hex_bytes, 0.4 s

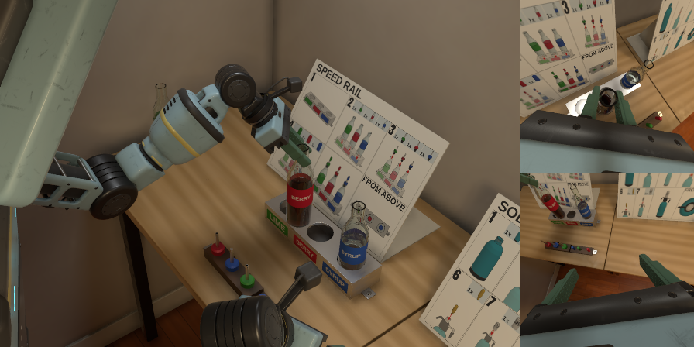R 53 722 521, 36 76 54, 83 0 -55, 110. L 87 786 996, 65 76 -5, -8 0 -100, 27. Base. Camera 1794, 0 64 77, 100 0 0

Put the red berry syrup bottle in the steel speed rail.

80080080080080080000091D8AB9037B9800859FFE800800800
